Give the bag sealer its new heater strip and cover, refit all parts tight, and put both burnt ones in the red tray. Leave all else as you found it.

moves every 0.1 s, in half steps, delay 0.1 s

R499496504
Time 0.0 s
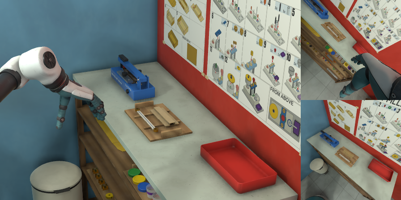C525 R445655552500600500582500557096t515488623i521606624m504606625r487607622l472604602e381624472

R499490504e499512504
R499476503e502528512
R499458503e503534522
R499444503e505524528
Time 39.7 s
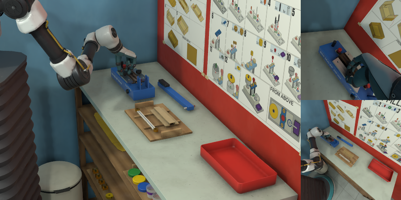C525 R467698750500600500573500568018t515530625i523563625m507563625r490540564l479539557e425663658

Ri500497499r500500497l501501498
Rl500500498
Rr500500497l500500498
Rr500500497l500500498
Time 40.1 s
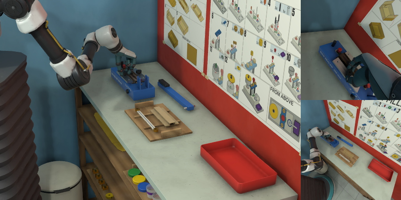C525 R467698750500600500573500568018t515530625i524563625m507563625r490540561l479540555e425663658

R500488500
R499480498
R498472501r500501499l500501499
R497472497500498500500t500510497
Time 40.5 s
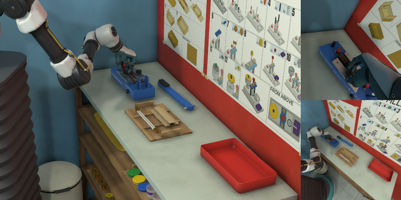C525 R467695750500600500573500568018t515530625i524563625m507563625r490540558l479540553e426663658

R489478485500496500500r499501499l500501499
R478484465500492500500r499501499l500501499
R464492440500486500500i499496499m499495498r500501499
R453494421500482500500
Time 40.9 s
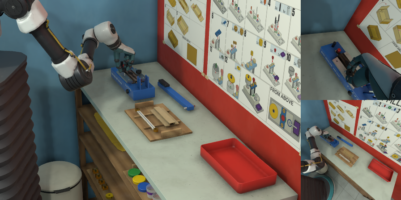C525 R464692745500600500570500572018t514531624i524564625m506564625r490542557l478542552e428663651

R444498407500478500500t501509498r500501499l500500499
R444498405500478500500
R449502414498480501500
R456510430499482503500
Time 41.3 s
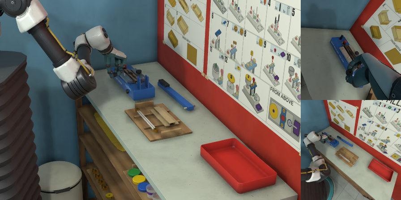C525 R455692728501600501559499580018t514531625i524564625m506563625r490543556l478542551e435659629

R466528448499484503500
R473548462500484500500
R481564475500484500500
R485572480500484500500
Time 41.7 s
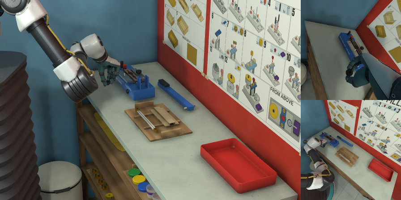C525 R450700720500600500551499586018t514531625i524564625m506563625r490543556l478542551e434657618

R491564486498488501500
R493550492500492500500
R497536497
R496530499
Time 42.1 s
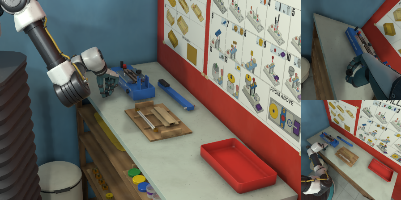C525 R448711718500600500545500589018t514531625i524564625m506563625r490543556l478542551e429660616

R497518499
hold
R498498501
hold
hold
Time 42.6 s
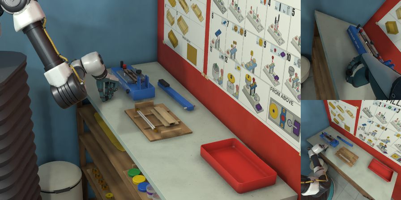C525 R448713718500600500545500589018t514531625i524564625m506563625r490543556l478542551e427661616

hold
hold
R499496504
hold
R499498504
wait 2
